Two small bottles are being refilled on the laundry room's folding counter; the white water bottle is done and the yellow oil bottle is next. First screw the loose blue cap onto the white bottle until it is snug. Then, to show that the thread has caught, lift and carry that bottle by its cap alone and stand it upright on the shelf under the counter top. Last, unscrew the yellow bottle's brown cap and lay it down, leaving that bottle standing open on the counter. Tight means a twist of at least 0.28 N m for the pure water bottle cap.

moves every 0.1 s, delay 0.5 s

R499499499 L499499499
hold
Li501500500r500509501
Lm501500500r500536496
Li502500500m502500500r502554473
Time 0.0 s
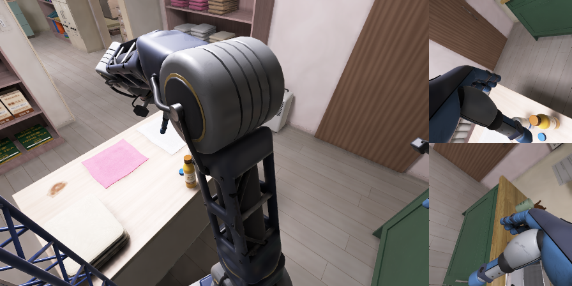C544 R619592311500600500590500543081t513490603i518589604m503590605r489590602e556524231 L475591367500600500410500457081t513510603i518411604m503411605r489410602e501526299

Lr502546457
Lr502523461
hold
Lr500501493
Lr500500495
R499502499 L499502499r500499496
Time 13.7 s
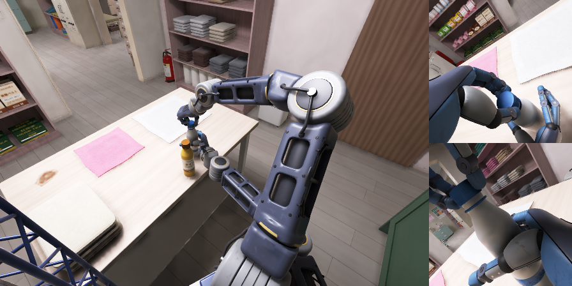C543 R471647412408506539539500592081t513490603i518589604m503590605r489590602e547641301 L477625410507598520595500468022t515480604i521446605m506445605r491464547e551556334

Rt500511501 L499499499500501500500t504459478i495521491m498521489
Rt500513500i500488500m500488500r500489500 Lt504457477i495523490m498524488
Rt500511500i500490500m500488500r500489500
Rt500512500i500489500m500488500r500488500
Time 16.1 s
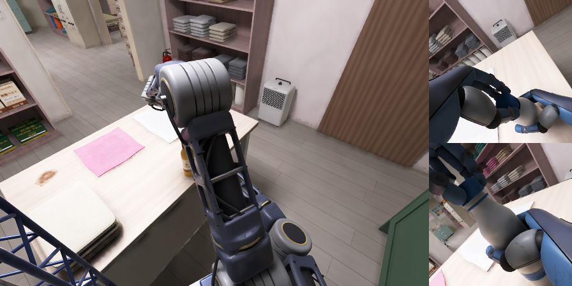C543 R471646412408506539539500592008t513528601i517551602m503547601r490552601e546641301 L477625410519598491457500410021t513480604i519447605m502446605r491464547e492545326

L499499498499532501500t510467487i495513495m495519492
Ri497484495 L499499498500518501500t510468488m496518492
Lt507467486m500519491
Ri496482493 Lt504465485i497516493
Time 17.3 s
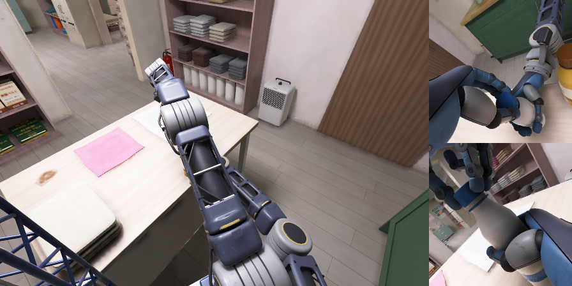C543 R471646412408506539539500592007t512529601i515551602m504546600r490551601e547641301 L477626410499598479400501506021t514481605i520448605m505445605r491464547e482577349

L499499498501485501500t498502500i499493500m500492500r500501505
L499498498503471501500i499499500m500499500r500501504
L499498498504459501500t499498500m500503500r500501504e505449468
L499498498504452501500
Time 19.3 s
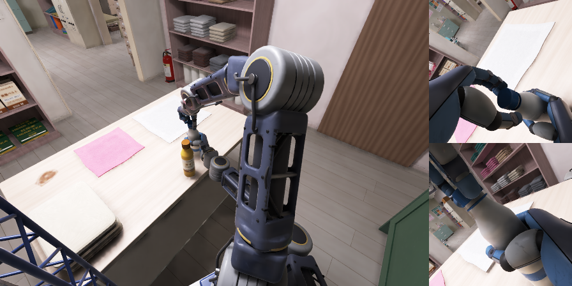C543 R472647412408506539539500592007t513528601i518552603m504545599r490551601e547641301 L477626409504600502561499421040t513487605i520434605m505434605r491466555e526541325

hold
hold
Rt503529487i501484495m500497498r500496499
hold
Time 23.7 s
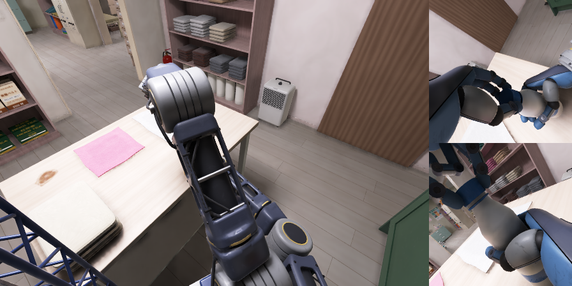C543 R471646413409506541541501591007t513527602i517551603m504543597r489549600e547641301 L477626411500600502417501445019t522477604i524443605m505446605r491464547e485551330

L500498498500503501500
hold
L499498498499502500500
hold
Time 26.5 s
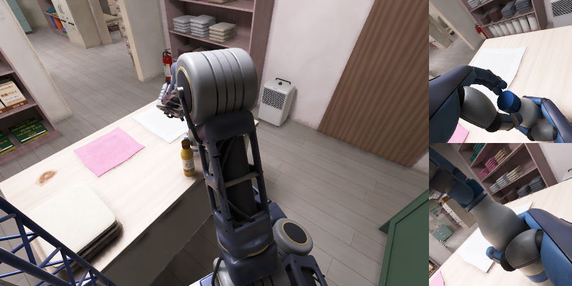C543 R471646413408506540540501592005t511528602i517550602m504541596r490548599e547640301 L477626410526596509532500405042t513488604i520433605m506433605r491466555e500538320

hold
L500499499
L501499499
hold
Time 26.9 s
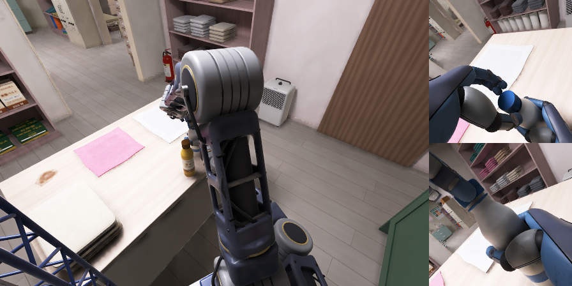C543 R472646413408506540540501592005t512528602i517550602m504542598r490548599e547640301 L477626410527596511538500408042t513488604i520433605m506433605r491466555e502538319

hold
hold
Lt500495500i500505500m500505500
L499499498501501500500
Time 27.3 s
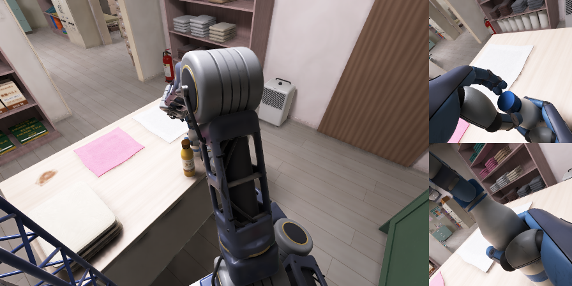C543 R472646413408506540540501592005t512528602i518551603m504541597r490549599e547640301 L477626410527596511538500407042t513488604i520433605m506433605r491466555e502538319

L499499498501502500500i500505500m500505500
Rt505528487i499484494m499500500 Lt500497500i500505500m500505500
Lt500497500i500504500m500505500
Lt500497500i500504500m500505500
Ri499486496 Lt500497500i500504500m500505500
Lt500502500i500504500m500505500
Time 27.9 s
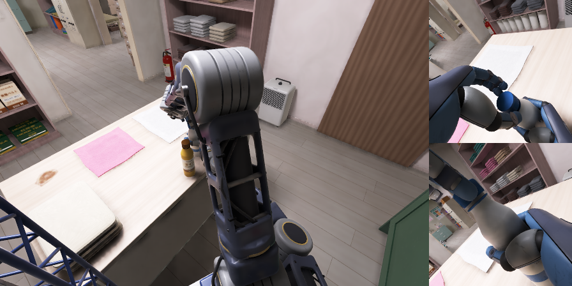C543 R471646412408506540540501592005t512528602i518551603m504541597r490549599e547641301 L477626410527596511537500407036t513485604i520436605m506437605r491466555e502538319

Li500504500m500501500
Lt500501500i500505500
Rm501501501 Li500505500m500499499
Lt500494500i499502500m500504499
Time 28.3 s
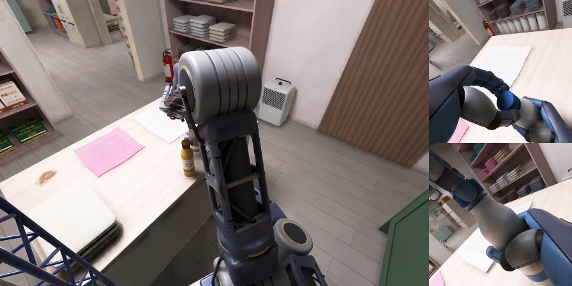C543 R471646412408506540540501592005t512528602i518550602m503542597r490549599e547641301 L477626410527596511536500407028t513482604i520441605m506442605r491466555e501538319

Lt501486497i498505498m499507497r500500498
Rm500499499r500498500 Lt501485497m499507498
Lt501484496i499507497m499507497r500500498
Lt502482496i499508497m500508497r500500498
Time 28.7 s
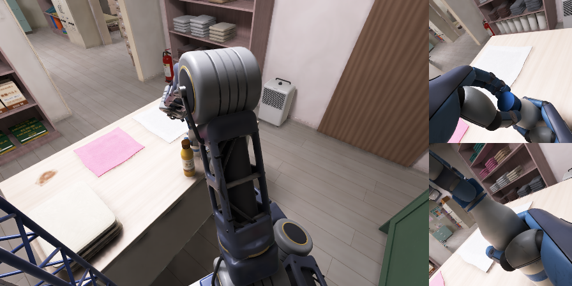C543 R472646412408506540540501592005t512528602i520551603m503542597r490549599e547641301 L477626410527596511536501407027t513484604i520445605m506444606r491466555e501538319

Lt502481495i499509497m500509497r500500498
Lr500500498
Lr500500498
Lr500500498
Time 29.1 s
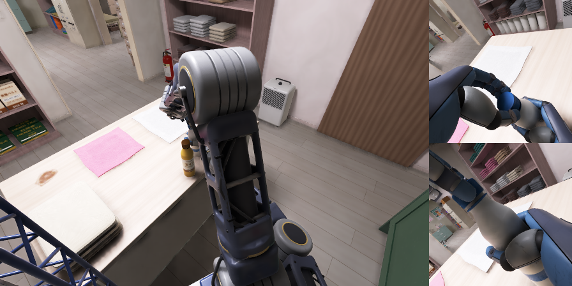C543 R471646412408505540540501592006t512528602i520551603m504543598r490549599e547641301 L477626410527596511536500407024t512482604i520446605m505446605r491466554e501538319

hold
Lr500499498
hold
Rt504522491i498488496
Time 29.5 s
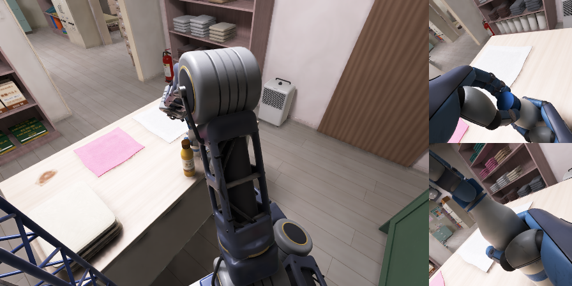C543 R471646412408505540540501592005t512528602i520551603m504542597r490550600e547641301 L477626410527596511536500407023t512482604i520446605m505446605r491466552e501538319

Rt501508498i499496499r500499500 Lm500509496r500499498
Rt500499500i500501500m500501500r500501500 L500499499500501500500
Rt500498500i501504501m500503501r500504500
Rt500497500i501505501m500506501r500506500 L499498499501501500500
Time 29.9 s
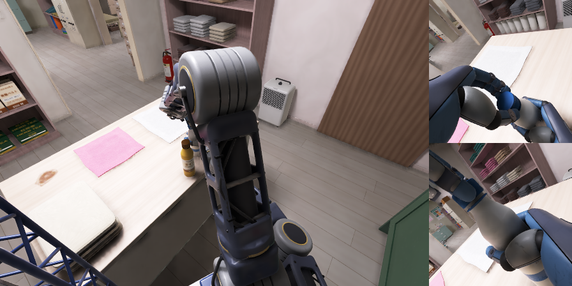C543 R471646412408505540540501592005t512528602i520551603m504542597r490550600e547641301 L477626410527596511536500407023t512482604i520446605m505446605r491466549e501538319

Rt500483502i500519502m500520506r500517502
Rt501467501i501535500m500535507r500533502
Rt502464499i498535498m500532507r500528502
R501498498t501478498i498518498m500527502r500522500
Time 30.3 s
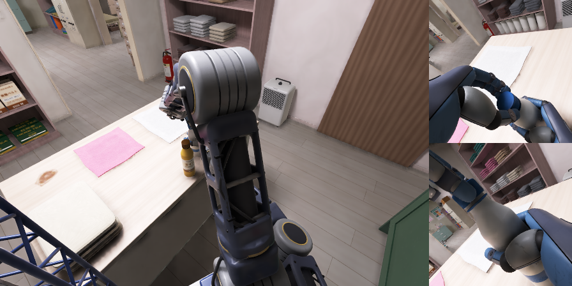C543 R472646412408505540540501592010t512524602i519552603m504542597r490550600e547641301 L477626410527596510535500406023t513482604i520446605m505446605r491464547e501538319

R511496494t500492499i498505499m499516500r500510499 L500495499500499500500
R522494490i499499500 L501492498499498500500
R535493486500499500500 L502488497500498500500
R544492483500498500500t500501500r500501500 L503486497500498500500t500480494m500509496
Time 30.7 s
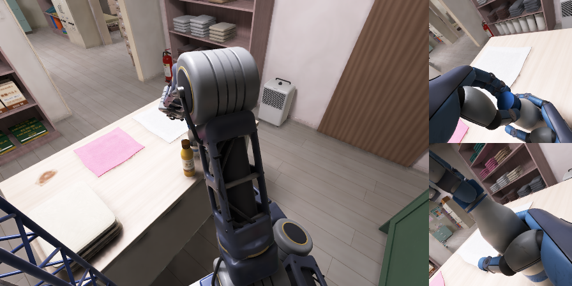C543 R471646412408506540540501592057t512503605i520579606m504567604r489574603e547641301 L477626410527596511535501406023t513482604i520446605m505446605r491464547e501538319

R551493484500497500500 L506484495500498500500t501477493i498510497m500511496
R552494487500496501500i500503499 L511484493500497500500t501474492i498512496m499512495
R551497493500495502500 L519487489500493500500t502474491m499513494
R548501498500493502500 L527489486500491500500
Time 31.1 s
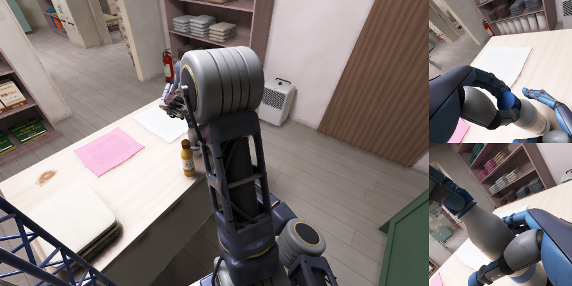C543 R478645410408506540540501592081t513489603i518588604m503589605r489589602e555640301 L477624410527596511536500407023t513482604i520446605m505446605r491464547e502537318

R535502500500494502500 L530494484500491501500t503474491
R521502501500495501500 L528498485499491501500
R515501501500495501500 L527501486499492500500
R515501501500496501500 L526503486499492500500
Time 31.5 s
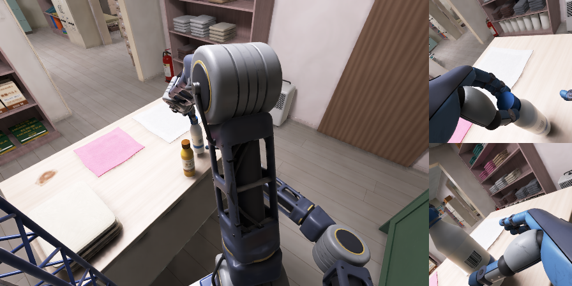C543 R501642404407505536536501593081t513490603i518587605m503589605r489590602e578638296 L481618408526596512541500409023t512481604i520446605m505446605r491464547e507535315

R513501499500496500500 L524504486499491501500
R511500498500495500500 L524506486499491501500
R511500498500495500500 L525507486500491500500
R512500497500494499500 L524514482500489500500
